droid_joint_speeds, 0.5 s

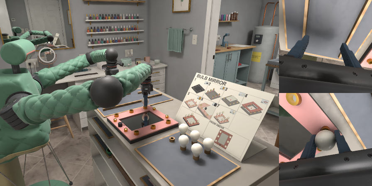R joints -61 134 68 106 109 -84 -107, 753 -219 68, 0 0 -100, 30 95 0, 43. L joints 103 32 -80 116 -73 100 -83, 610 8 132, 0 0 -100, 18 -98 0, 78. Torso joints 488. Base. Camera 308 -1269 552, 34 87 -35, 93 -37 -2

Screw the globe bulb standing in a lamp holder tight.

[0.14, 0.05, -0.19, 0.00, 0.07, 0.11, 2.05, 0.65, 0.00, 0.00, 0.00, 0.00, 0.00, 0.00, 0.00, 0.29, -0.001, 0.000, 0.000, 0.000]
